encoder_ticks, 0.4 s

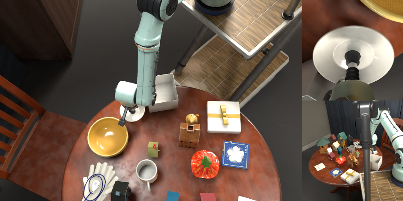R joints -9 61 9 97 -20 24 -12, 833 32 55, 0 0 -100, 69 -73 0, 0. Camera 1031 474 1264, -22 -32 -92, -74 67 -6
1946,2745,2151,3148,1822,2316,1914,0

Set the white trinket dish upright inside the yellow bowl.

1948,2736,2154,3151,1823,2323,1912,0
